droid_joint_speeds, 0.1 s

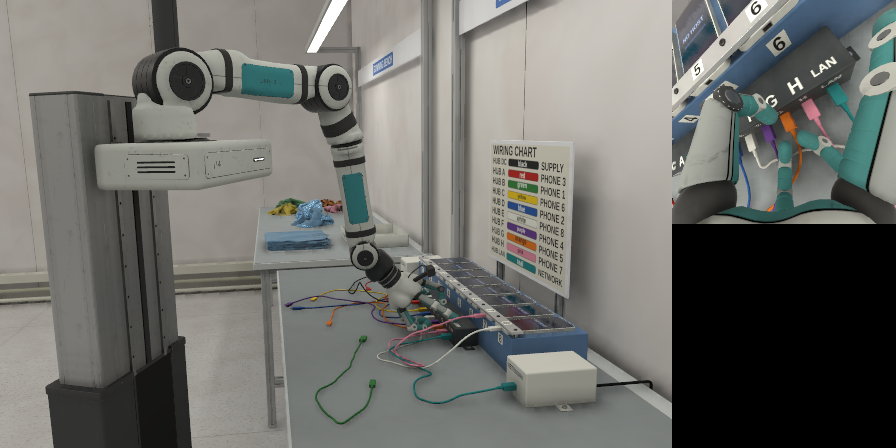R joints -56 83 86 -141 37 -9, 487 459 893, 65 28 -71, -65 -28 -71, 34, tips 0 -25 132, 112 -36 129, 14 20 130, -14 22 132, -112 -36 130. Torso joints 994. Base. Camera 636 -948 1366, -27 95 -16, 96 27 -3

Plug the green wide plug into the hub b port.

[-0.07, -0.20, 0.32, -0.01, 0.10, 0.11, 0.78, 0.000, 0.000, 0.000, 0.000, 0.000, 0.000, 0.000, 0.000, 0.000, 0.000, 0.000, 0.000, 0.000, 0.000, 0.000, 0.000, 0.000, 0.000, 0.00]
